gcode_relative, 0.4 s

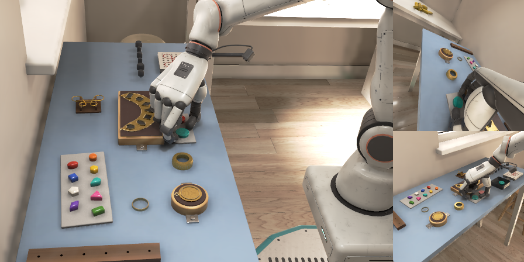R 528 -76 5, 3 4 -100, 57 82 5, 26, tips 23 33 155, 23 100 157, 9 62 105, -14 57 94, -30 55 84. Base. Camera 596 865 684, -9 -81 -57, -100 6 8

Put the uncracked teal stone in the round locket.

G91 G1 X0.0 Y0.6 Z3.4 A0.0 B0.0 C0.0 S13.9
M100 (thumb) 1.2 9.3 -0.5
M100 (index) 1.4 -6.0 0.1
